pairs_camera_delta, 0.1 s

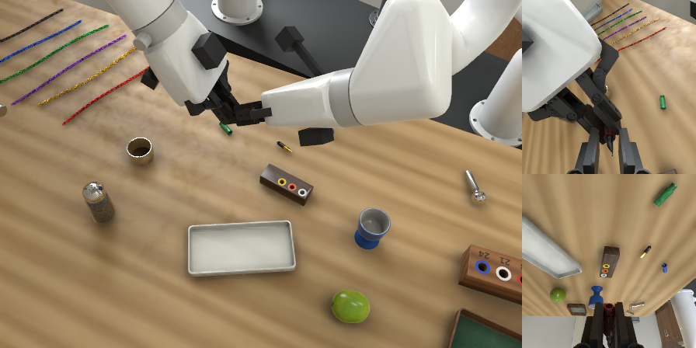R -54 -102 768, 50 63 59, 36 -78 51, 11. L -10 -92 752, -79 4 62, 59 -23 77, 19. Camera 759, 3 -54 -84

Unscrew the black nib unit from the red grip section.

R: grip=-10 | L: position x=+0 y=+0 z=+0 rotation rx=-7.9 ry=+0.4 rz=+6.6 grip=-19
